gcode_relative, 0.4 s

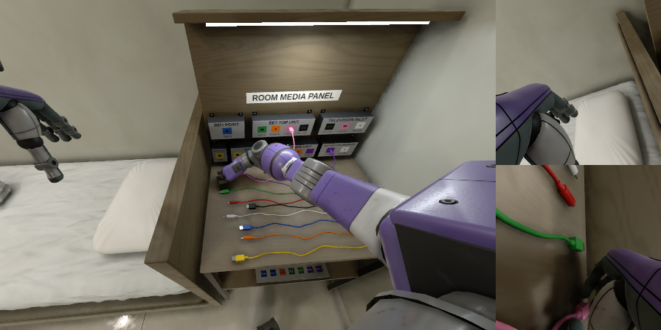R 610 -157 804, 61 30 -73, -38 92 6, 17, tips 17 24 107, 17 70 108, 6 43 73, -10 40 65. L 468 152 1187, 0 0 -100, -100 0 0, 96, tips 15 12 123, 21 -106 124, 4 -106 125, -13 -107 122. Base. Head -27 46. Camera 130 -36 1377, 62 -31 -72, -45 -89 0

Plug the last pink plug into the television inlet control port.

T1 G91 G1 X-2.5 Y-1.3 Z18.3 A0.0 B0.0 C0.0 S17.1
T1 M100 (middle) 0.0 0.7 1.0
T1 M100 (ring) 0.0 0.3 1.0
